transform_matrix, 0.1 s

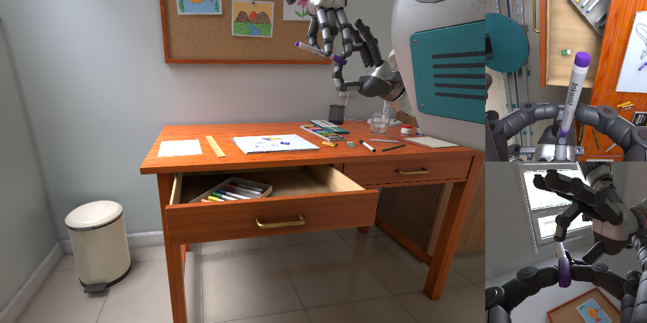R 498 27 1048, 8 90 44, 0 -44 90, 8, tips 0 -15 128, 23 78 145, 0 10 130, -23 78 145. L 498 77 1057, 0 -2 -100, 100 1 0, 15, tips 0 18 129, 23 -84 142, 0 -15 131, -23 -84 142. Base. Camera -137 375 1013, 93 -16 -32, -17 -99 0
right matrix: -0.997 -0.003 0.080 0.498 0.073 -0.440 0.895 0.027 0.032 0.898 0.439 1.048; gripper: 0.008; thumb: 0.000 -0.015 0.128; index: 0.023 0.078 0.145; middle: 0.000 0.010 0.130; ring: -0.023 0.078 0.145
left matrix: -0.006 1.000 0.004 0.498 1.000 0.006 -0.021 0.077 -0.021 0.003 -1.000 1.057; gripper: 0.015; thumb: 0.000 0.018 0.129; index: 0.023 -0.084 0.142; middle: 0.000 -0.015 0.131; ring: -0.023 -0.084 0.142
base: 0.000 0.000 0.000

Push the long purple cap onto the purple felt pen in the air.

right matrix: -0.997 -0.003 0.080 0.498 0.074 -0.441 0.894 0.027 0.033 0.897 0.440 1.047; gripper: 0.000; thumb: 0.000 -0.004 0.122; middle: 0.000 -0.009 0.116
left matrix: -0.006 1.000 0.003 0.498 0.946 0.006 -0.323 0.073 -0.323 0.001 -0.946 1.055; gripper: 0.019; thumb: 0.000 0.019 0.129; index: 0.023 -0.099 0.132; middle: 0.000 -0.017 0.131; ring: -0.023 -0.099 0.132
